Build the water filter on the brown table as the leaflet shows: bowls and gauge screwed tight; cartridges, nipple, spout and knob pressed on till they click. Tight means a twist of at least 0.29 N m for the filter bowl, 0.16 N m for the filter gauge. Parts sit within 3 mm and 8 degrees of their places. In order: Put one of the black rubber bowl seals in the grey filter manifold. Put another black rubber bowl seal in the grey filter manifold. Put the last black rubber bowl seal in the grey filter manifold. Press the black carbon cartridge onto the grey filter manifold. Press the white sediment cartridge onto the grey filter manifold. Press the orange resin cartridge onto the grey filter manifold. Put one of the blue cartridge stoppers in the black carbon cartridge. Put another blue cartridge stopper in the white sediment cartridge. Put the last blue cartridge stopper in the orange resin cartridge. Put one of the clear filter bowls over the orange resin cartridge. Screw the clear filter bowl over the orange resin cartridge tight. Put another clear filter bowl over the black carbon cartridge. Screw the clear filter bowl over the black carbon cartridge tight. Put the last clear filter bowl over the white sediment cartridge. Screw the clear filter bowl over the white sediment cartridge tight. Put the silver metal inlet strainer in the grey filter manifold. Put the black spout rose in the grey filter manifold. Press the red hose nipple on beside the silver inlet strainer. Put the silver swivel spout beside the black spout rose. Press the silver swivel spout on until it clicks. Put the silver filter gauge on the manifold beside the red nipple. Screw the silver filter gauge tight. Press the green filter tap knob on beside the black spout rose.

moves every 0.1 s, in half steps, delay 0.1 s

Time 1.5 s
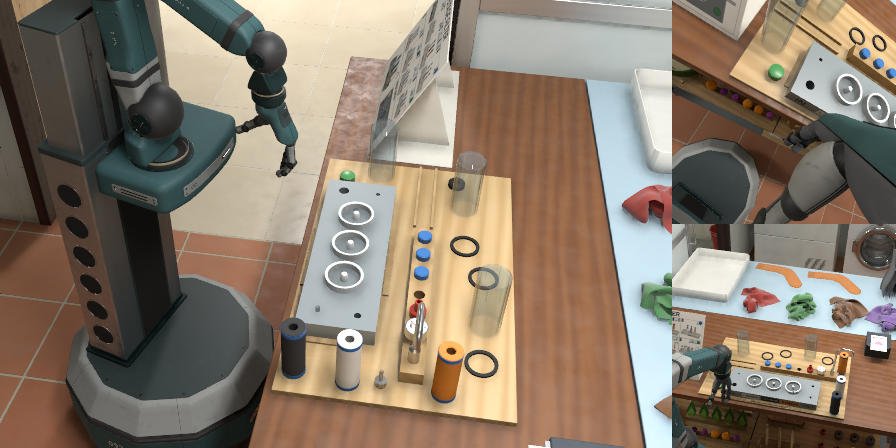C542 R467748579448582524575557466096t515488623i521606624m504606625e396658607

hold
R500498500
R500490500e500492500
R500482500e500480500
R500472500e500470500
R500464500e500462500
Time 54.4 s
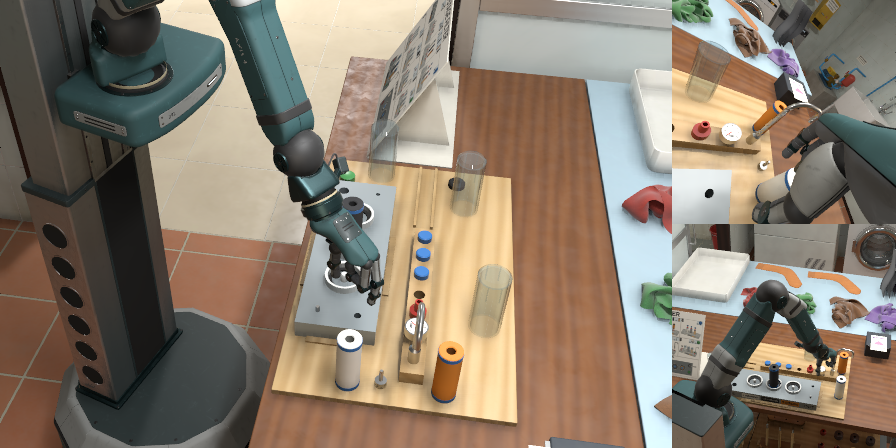C542 R511736470499600501570501428043t515507624i515586626m507544574e453611526

R494522415500512500500
R495528441500508500500
R497520470
R497508489
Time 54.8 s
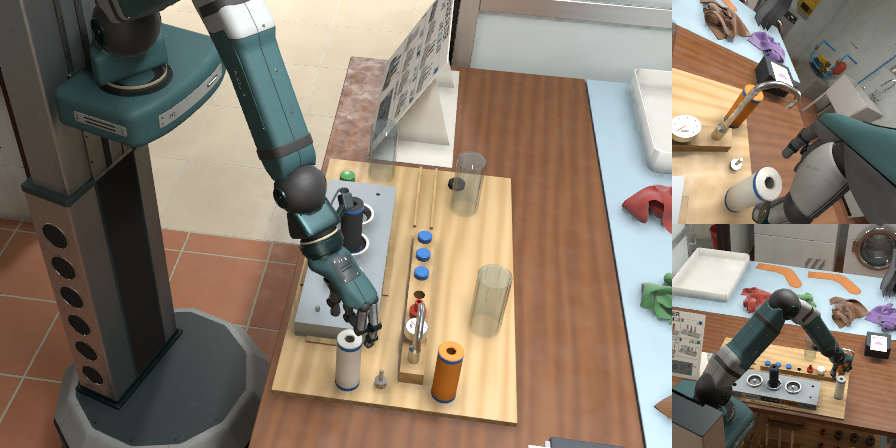C542 R511741455499600501564501423043t515507624i515586626m507544574e454619517

hold
hold
R498518499498500499500t500505500i501496500
R497536501
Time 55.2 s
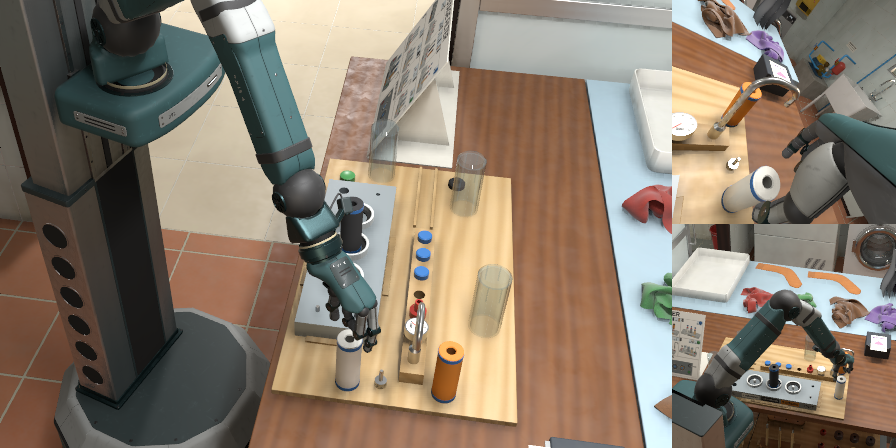C542 R510742454499600500564501423042t515507624i515586626m507544574e454620516

R497544501498500499500t500505500i500496500
R497540501t500504500i500495500
R500524500t500503500i500495500
R500508500t500503500i500495500
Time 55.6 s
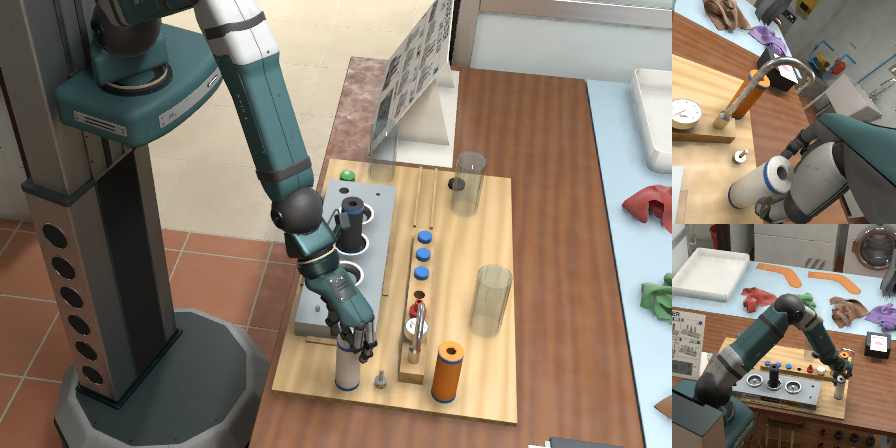C542 R510750454500600500564500423034t515513624i515580626m507544574e457625513

Rt500504500i500495500
Rt500504500i500495500
Rt500504500i500495500
Rt500504500i500494500
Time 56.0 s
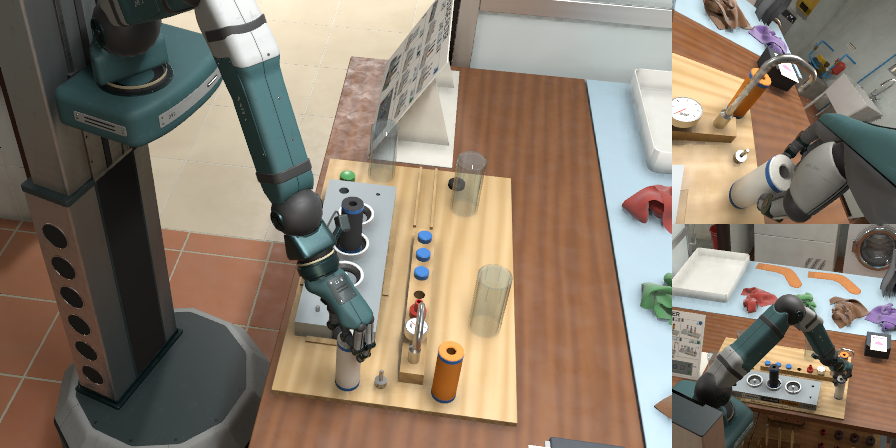C542 R510751454500600499564500423026t515517624i515574626m507544574e457626513

Rt500504500i500495500
Rt500504500i500494500
Ri500495499
Rt501513497i502486496m500500498
Rt501523494i503478492m500500497
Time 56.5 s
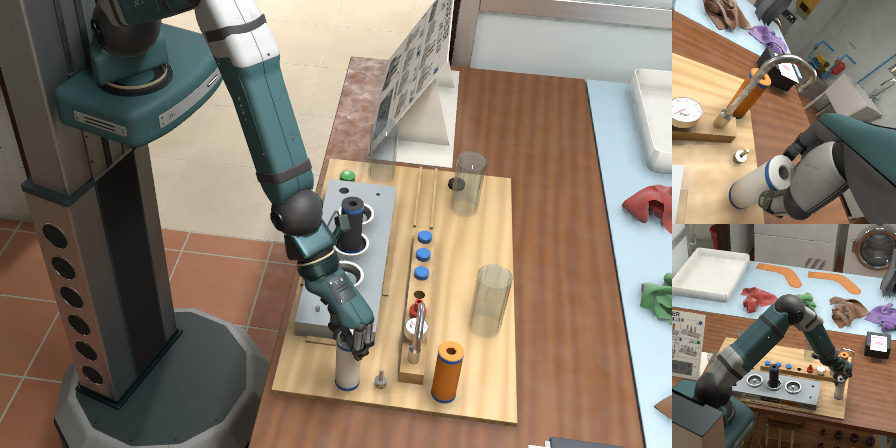C542 R510751454500600499564500423022t515520625i515569626m507544574e457626513

Rt502526492i504476491m500500497
R500496500t502527492i503475491m500500497
R500476500m500500497
R500448500t503526493m500500497
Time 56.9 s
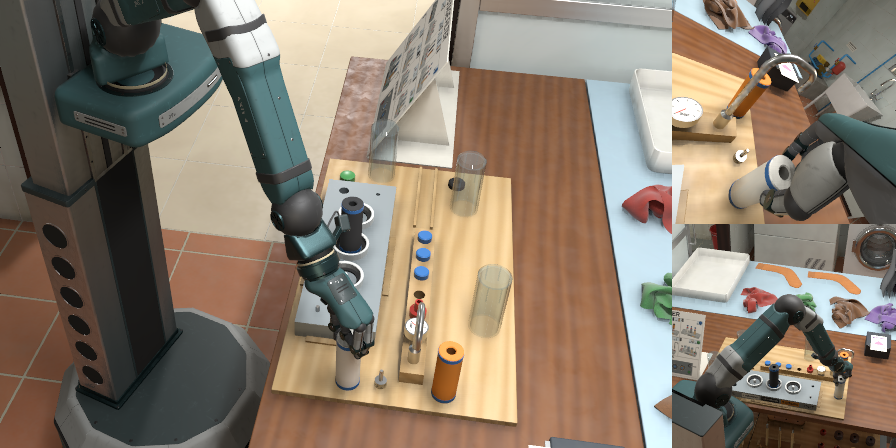C542 R510750454500600500564500423019t515522624i516567625m507544571e457625513

R502420501m500500497
R505402507
R522404527500494500500i504476492m500500497
R542420548500488500500
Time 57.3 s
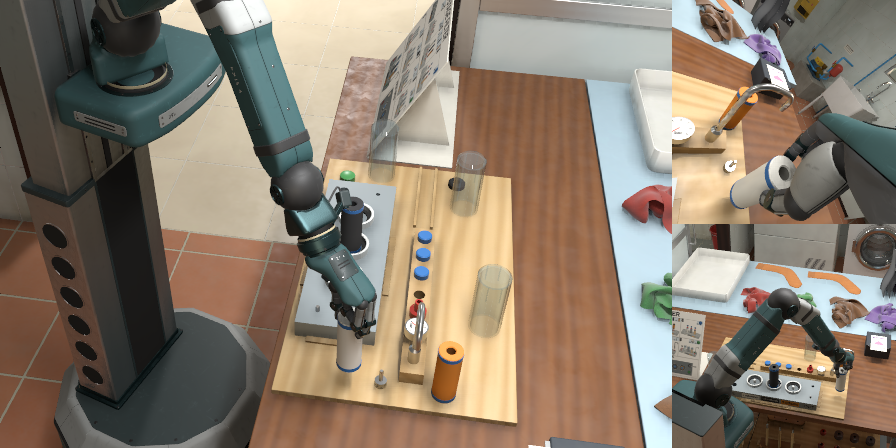C542 R510736454500600499564499423019t515521624i515567625m507544567e452616518

R560452568500482500500m500500497
R569480580502480501500
R572500586502478501500
R573510589500478500500m500501499
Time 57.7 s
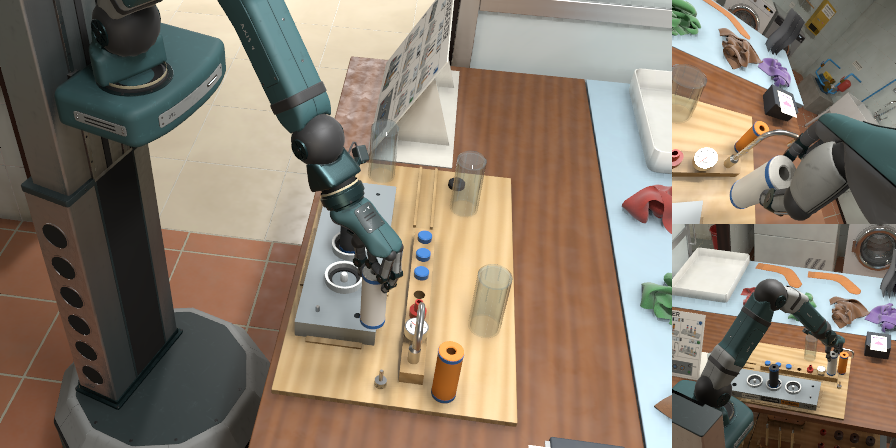C542 R521724467500600499572499431019t515522624i515567625m507544564e453610528

R570514594500478500500
R563514597500478500500
R548514604501480498500
R530514610501480498500
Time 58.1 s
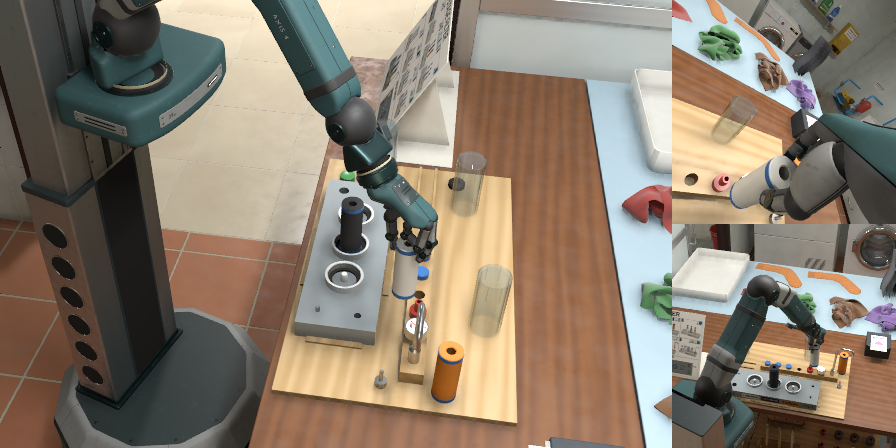C542 R535727485500600499583500444020t515522624i515567625m507545563e459610534

R509514614500480500500
R492514613502482501500
R473514609502484501500
R459514606500484500500
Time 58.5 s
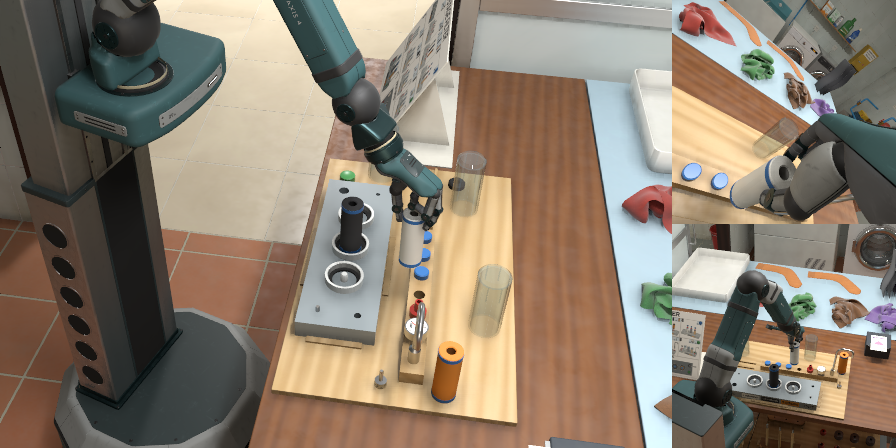C542 R537730508500600499590500456020t515522624i515567625m507545563e461608542

R448514604500484500500
R443512601502484501500
R441512597502484501500
R443512594500484500500
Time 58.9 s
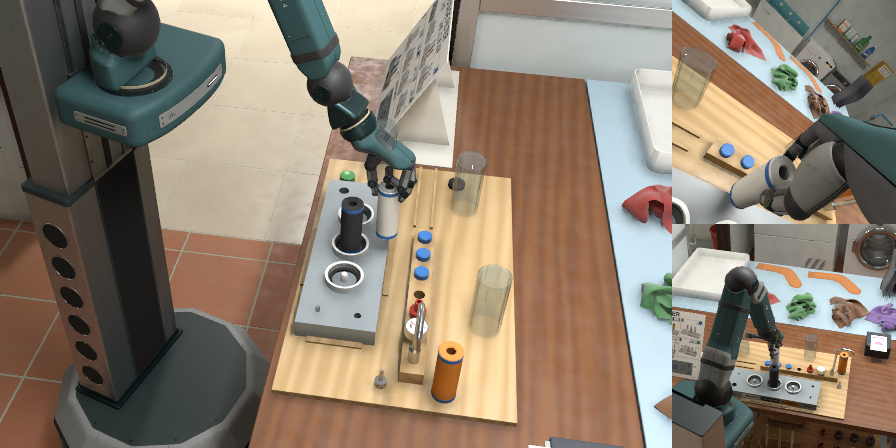C542 R527733529500600499594499466020t515522624i515567625m507545563e458604550

R451510580500486500500
R464508562502488501500
R480504537
R494502515
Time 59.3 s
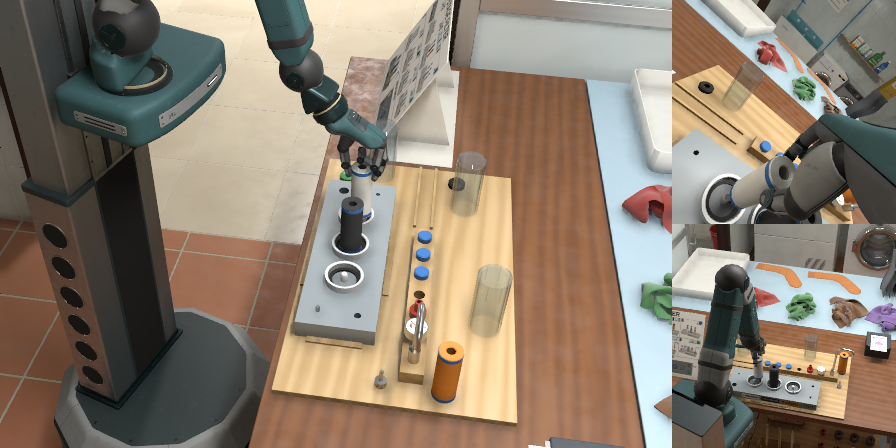C542 R516735545501600499597499476020t515522624i515567625m507545563e455601556

hold
Rt501526492
hold
hold
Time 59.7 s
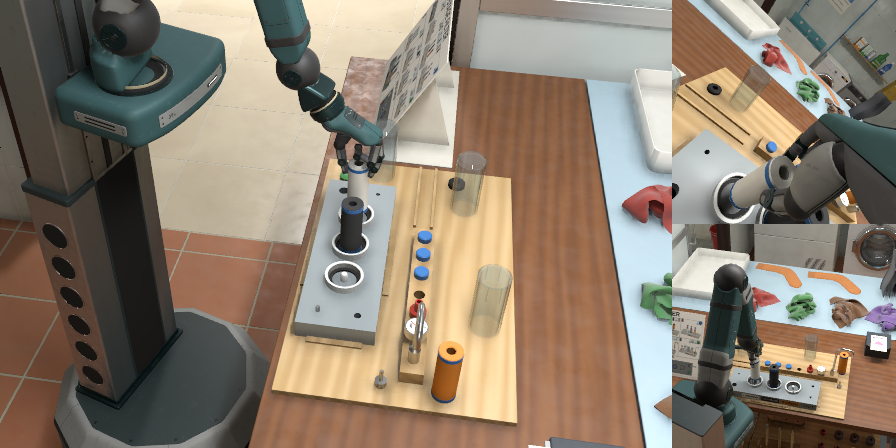C542 R516735547500600500597500477019t515522624i515568625m507545563e455601557

R499500502
R500504504
R500508504500498500500
R499512502
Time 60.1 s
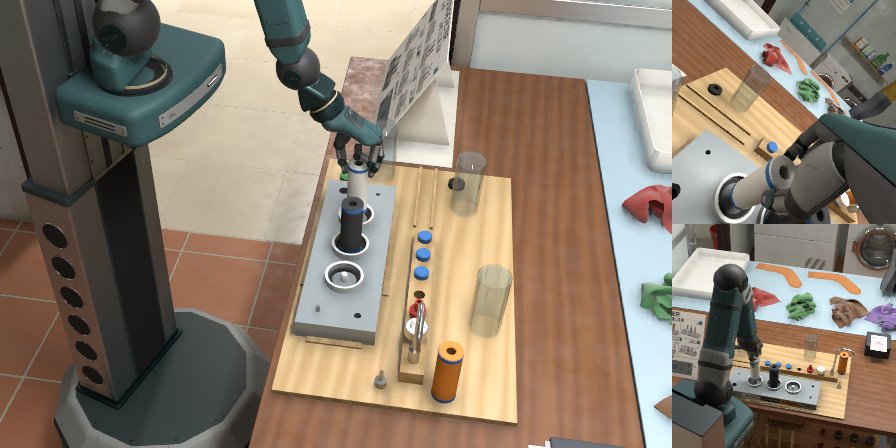C542 R515735547500600500597500477019t514522624i515568625m507545563e455601557

R500512500
R500512500
R500512500
R500512500
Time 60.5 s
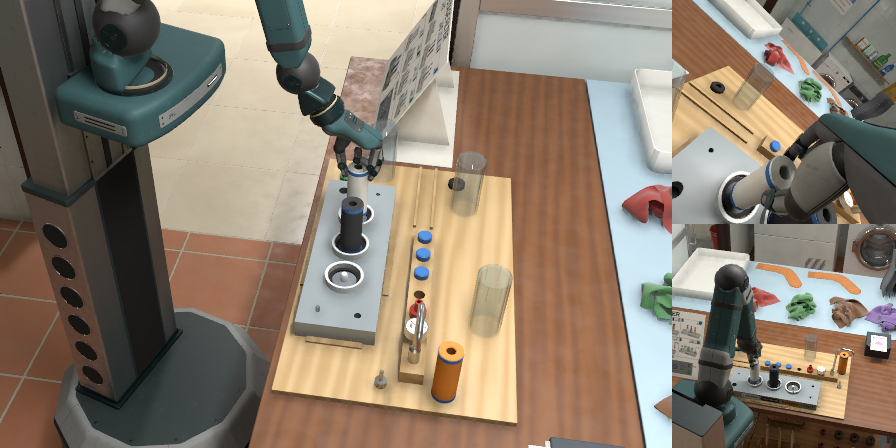C542 R515738547500600500598500478019t514522624i515568625m507545563e458602557

R498512499
R498512499
R498512499
R500516500t504525493
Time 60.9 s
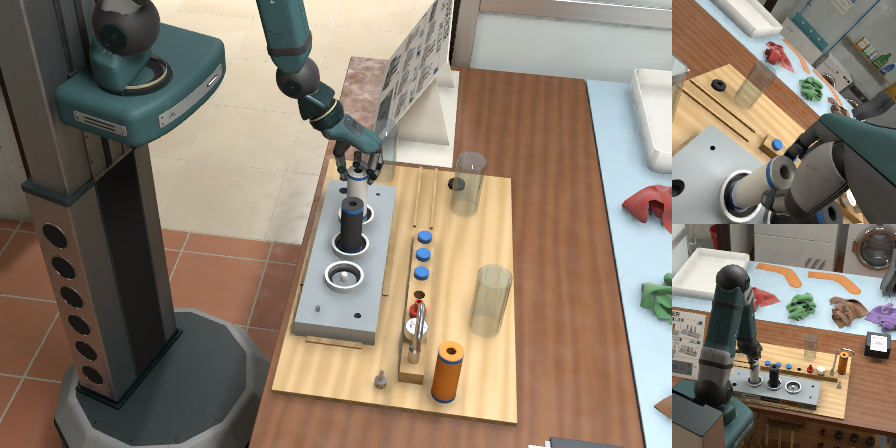C542 R515740547500600500598500478019t514522624i515568625m507545563e460604556

R500516500
R497518501
R497520501
hold
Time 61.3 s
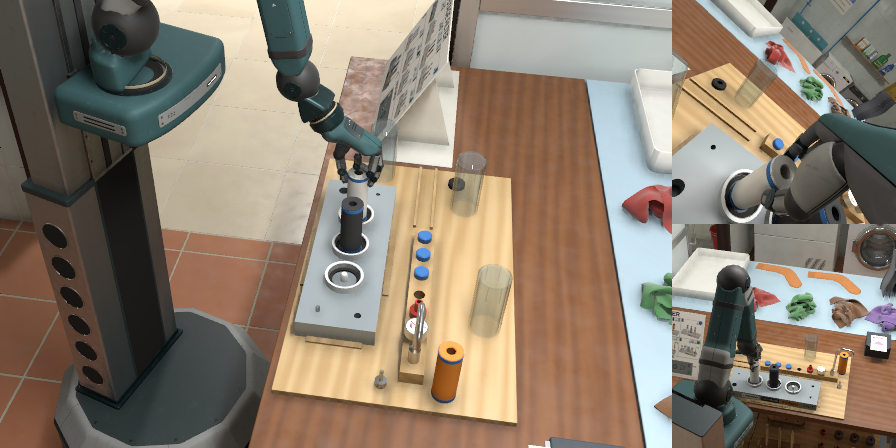C542 R515741547501600500598499478019t514522624i515568625m507545563e461605556

hold
hold
R500510500t503521495i504478493
Rt501509498i502490498
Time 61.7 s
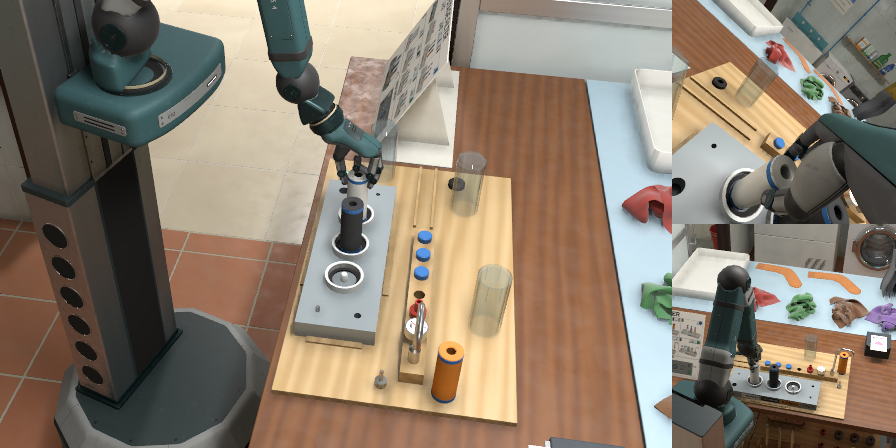C542 R515742547501600500598499478019t514522624i515568625m507545563e462605556

R499508502t500499500i500501500
R499502502t500497500i500503500
R500478500t500496500i500505500
R502450492502502501500t501491500i500511500m500499504
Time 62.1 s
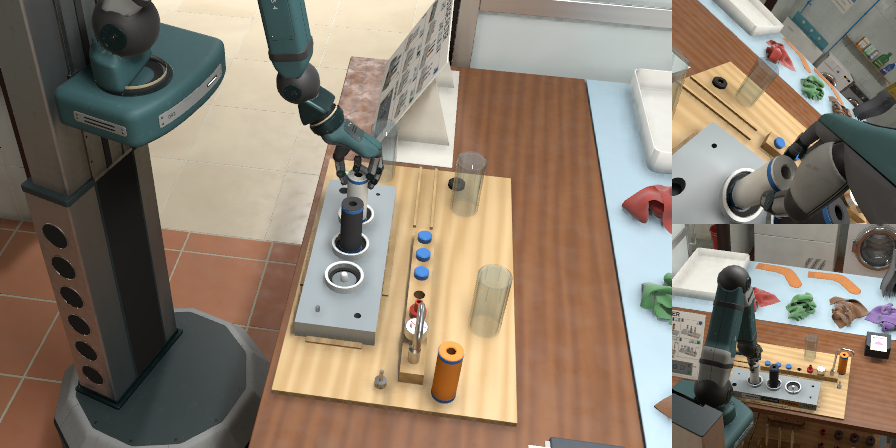C542 R516742547500600500598500478022t514520624i515570625m507545563e462605556

R512444460501510503500t501492500m500498507
R526456425501518505500t501496500i500506500m500498507
R534472402502520508500m499500506
R537480394502520508500t500502500m499501505
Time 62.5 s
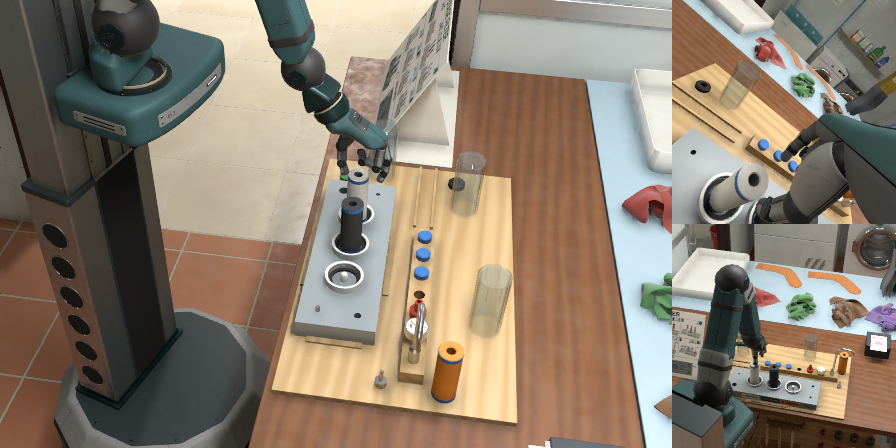C542 R518733540498600501596502472034t515512624i515580625m507543569e454600555

R535484393501520505500
R535484393501520505500
R535486393501518505500
R534484390501516505500
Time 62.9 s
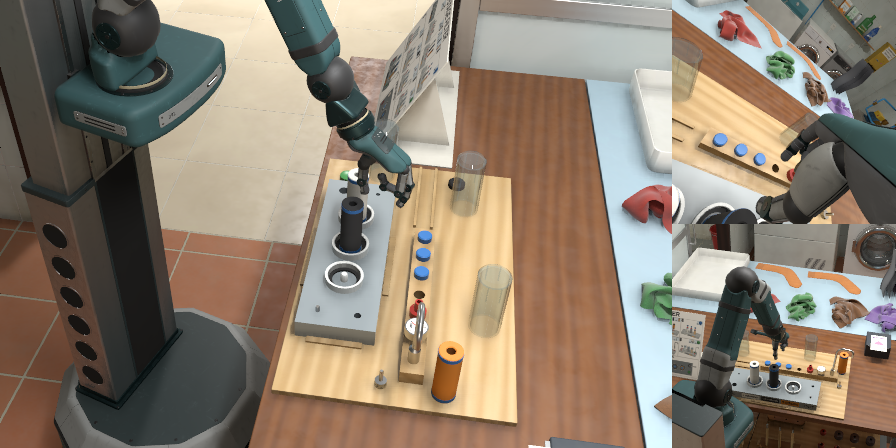C542 R526729519493600503590507458033t515514624i515580625m506544574e455603547

R533484392501516505500
R533486392501516505500
R535486393502514504500
R535486393502512504500
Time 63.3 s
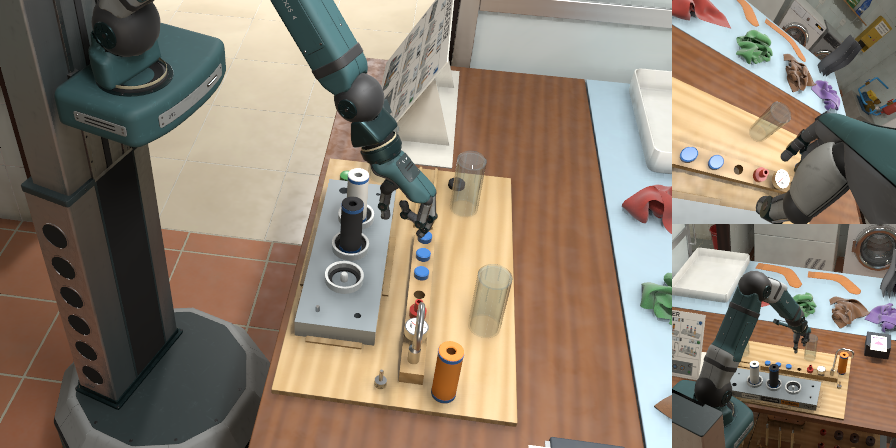C542 R533726497490599507584512448033t515514624i515580625m506544574e459608538

R534486395503512506500
R534486395504512505500
R534486395502510504500
R534492395502510504500
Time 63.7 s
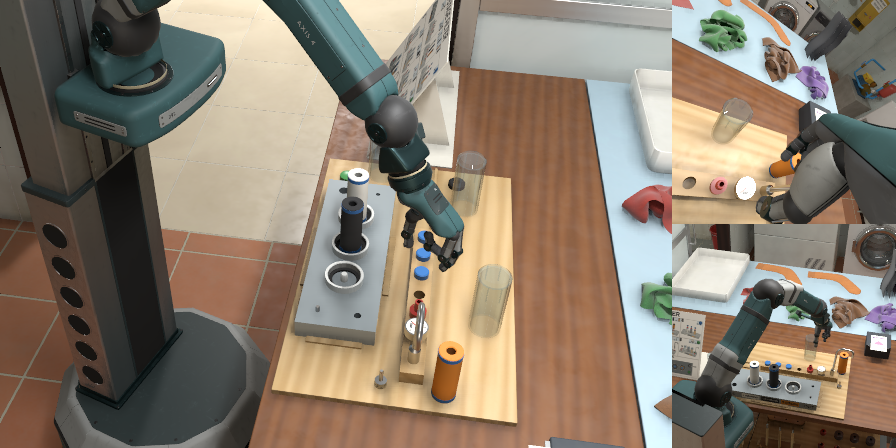C542 R542722473486598511578518440033t515514624i515580625m506544574e465621526

R533508396502510504500
R532528405502508504500
R524558428501506503500
R515582455500504500500
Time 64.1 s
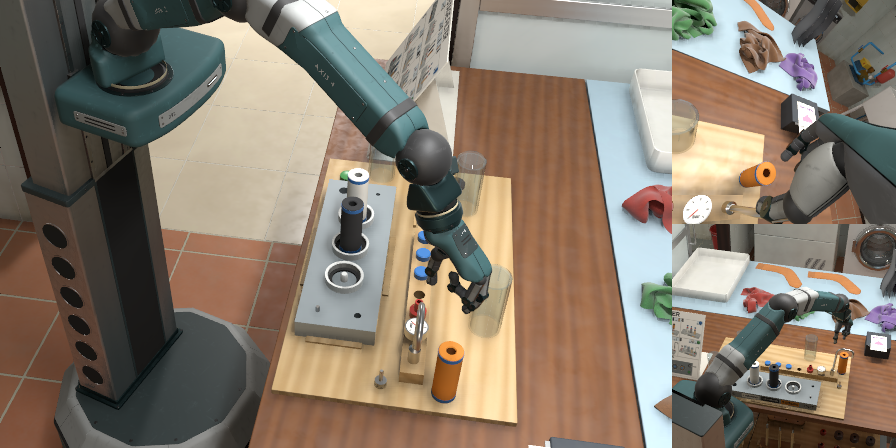C542 R548724455483597515574522436033t515514624i515580625m506544574e470636517

R508582479
R503566495
R500536500
R500512500
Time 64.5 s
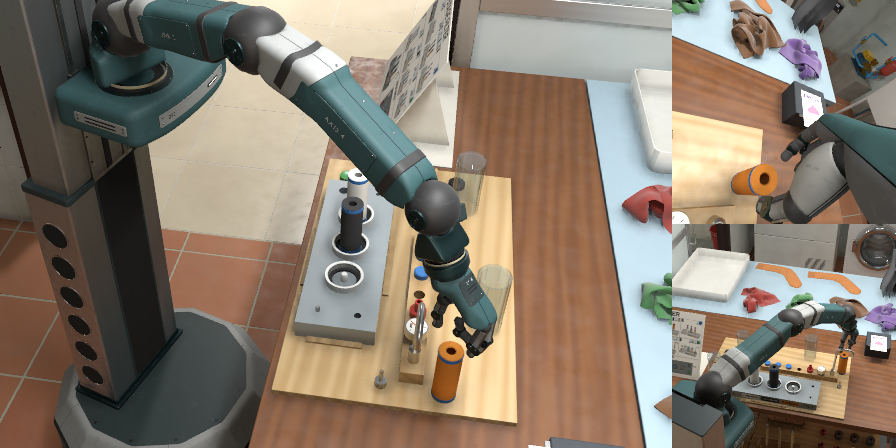C542 R550740449483597515572523435033t515514624i515580625m506544574e473651512

R500500500
hold
R500504500t500501500i500499500
R500520500
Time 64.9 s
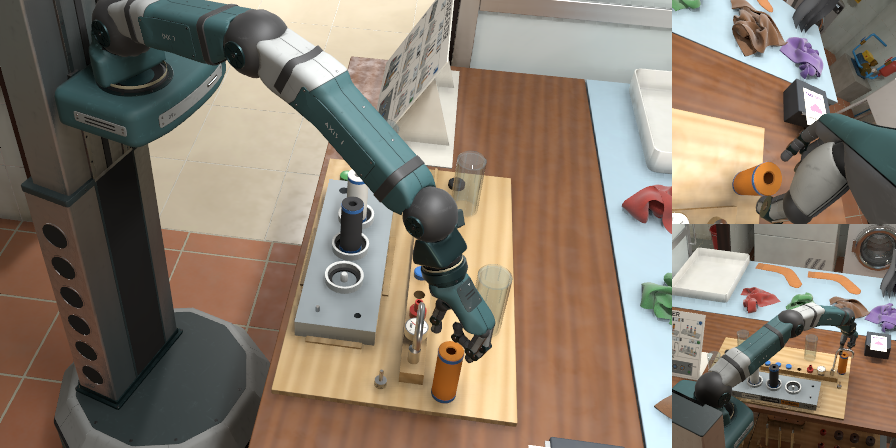C542 R550741449483597515573522435033t515514624i515580625m506544574e473652512

R500538500
R500546500
R500540500
R500524500
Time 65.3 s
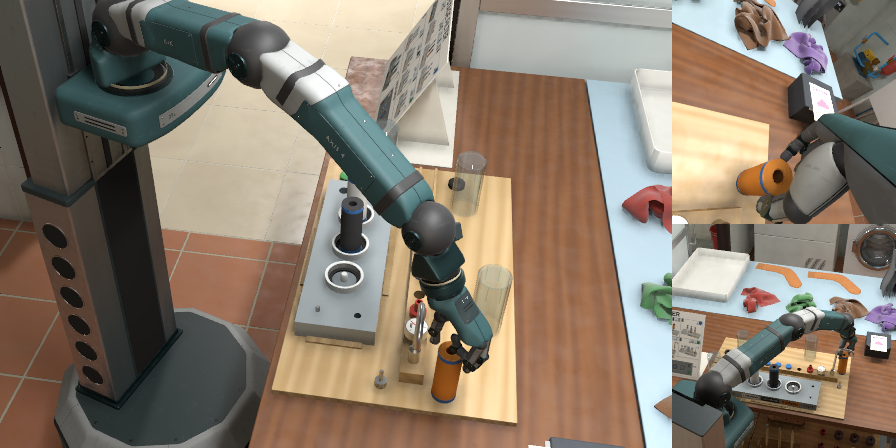C542 R550749449483597515573523435032t515515624i515580625m506544574e474656511

hold
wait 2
Rt500504500i500495500
hold
Rt500504500i500495500
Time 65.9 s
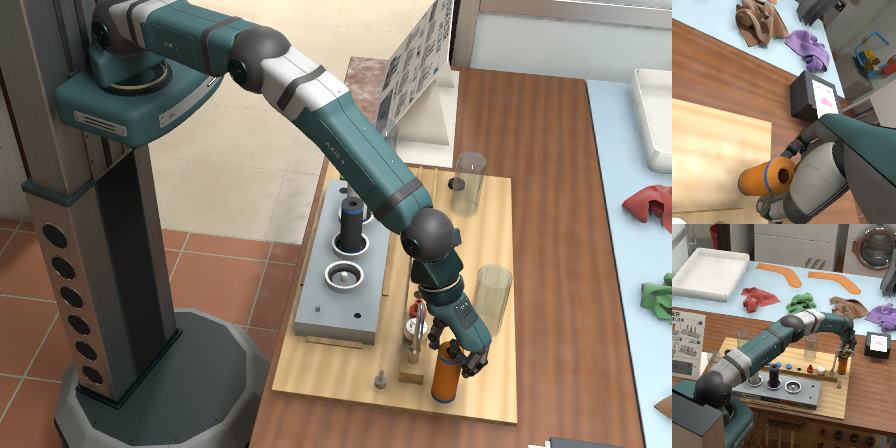C542 R550751449483597515573522435031t515515624i515579625m506544574e475658511

Rt500503501i500495500
Rt500503501i500495500
Rt500504500i500495500
Rt500501500i500499500
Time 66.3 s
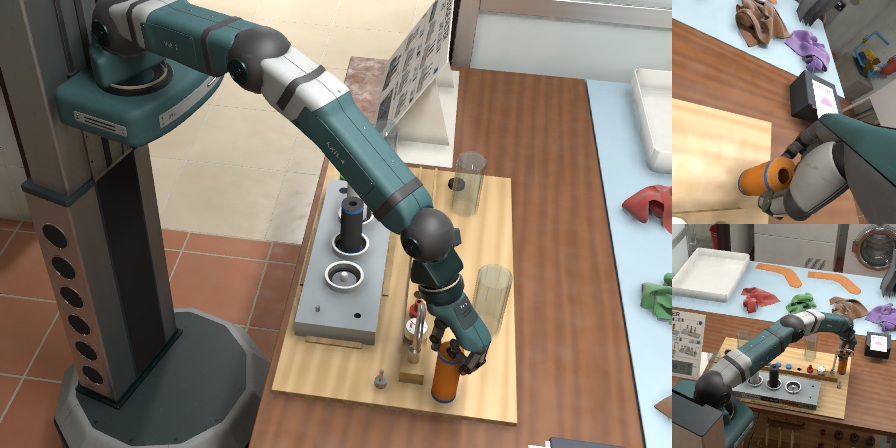C542 R550751449483597515573522435024t515519625i515573626m506544574e475658511

Rt500510498i501490498m500500499
Rt501520496i503480495m500500497
Rt502526493i504474492
Rt502525493i503475492m500500497
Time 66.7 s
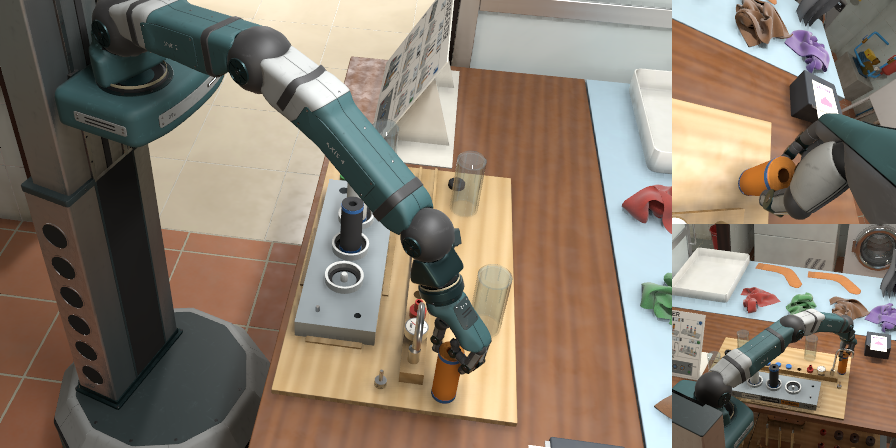C542 R550751449483598515573522435021t515522624i516571625m506544572e475658511

Rt503526492i503474491m500500497
Rm500500497
Rm500500497
Rm500500497
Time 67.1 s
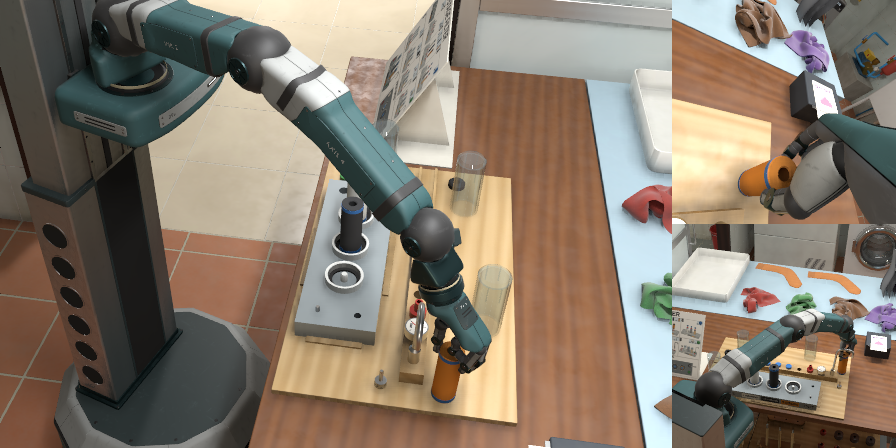C542 R550751449484598515573522435020t515523624i516571625m506544568e475658511

R499486502
R500462504m501500497
R505440524500496500500
R511430553500492500500
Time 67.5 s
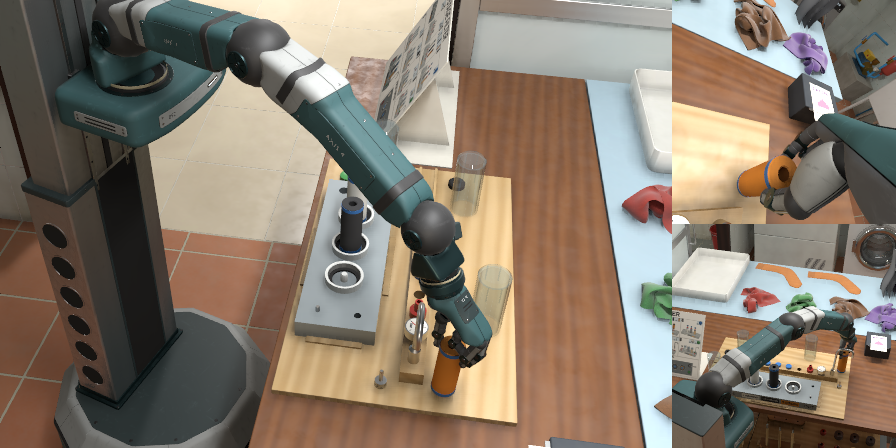C542 R550746449483598515573522435019t515523624i516571625m506544565e474655511

R515440581500488500500m500501498
R517462601502486501500
R516482611502484501500
R516494616502484501500
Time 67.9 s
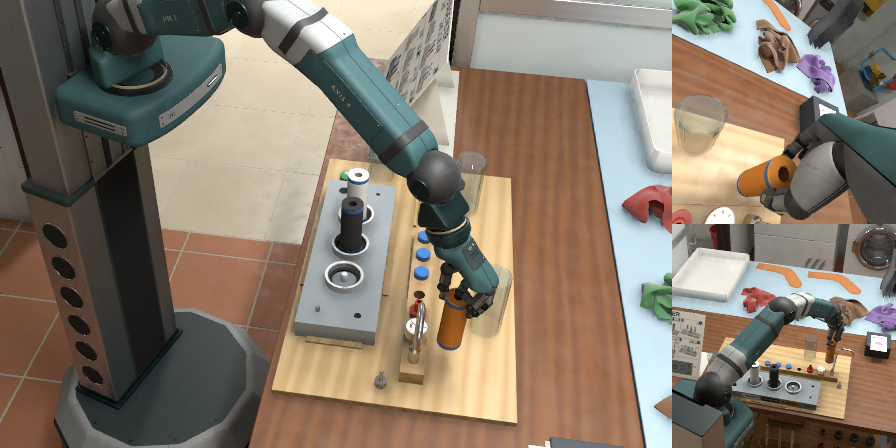C542 R553736467482598513578522442020t515523624i516571625m507545563e474639519

R501498617502484501500
R482498614500484500500
R455498601500488500500
R427498580
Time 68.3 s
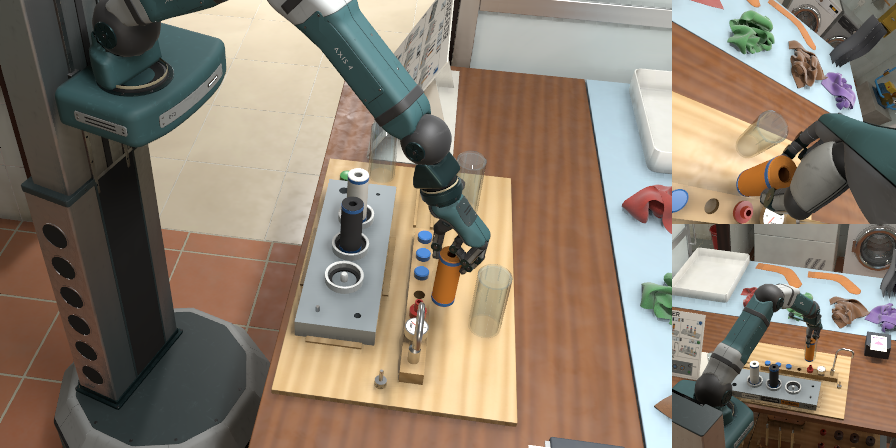C542 R551736490481598510585522451020t515523624i516571625m507545563e474628530

R407498556502502501500
R393498537502506501500t504525492
R386498524501508503500
R385498518501508503500
